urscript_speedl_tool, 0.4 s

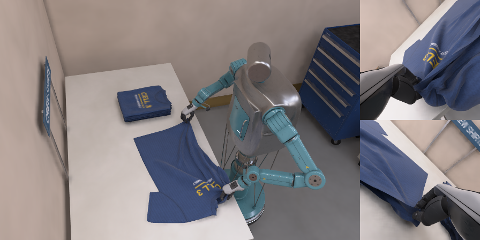R 102 1396 1425, 0 100 -1, -96 0 -28, 0, tips 15 38 124, 21 53 126, 3 52 124. L 312 1433 880, -1 100 0, 96 1 27, 0, tips 5 -46 121, 21 -47 124, 6 -67 131. Base. Camera 2258, 3 70 72, 100 -4 0

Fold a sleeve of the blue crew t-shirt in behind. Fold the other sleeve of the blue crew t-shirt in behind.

speedl(in_tool([0.002, -0.050, 0.004, 0.00, 0.00, 0.00]), a=5) # right
rq_move(255) # right
set_thumb([0.000, 0.000, 0.000]) # right
set_index([0.000, 0.000, 0.000]) # right
set_middle([0.000, 0.000, 0.000]) # right
speedl(in_tool([0.000, 0.039, 0.000, 0.00, 0.00, 0.00]), a=5) # left
rq_move(255) # left
set_thumb([0.000, 0.000, 0.000]) # left
set_index([0.000, 0.000, 0.000]) # left
set_middle([0.000, 0.000, 0.000]) # left
set_base([0.000, 0.000, 0.000])
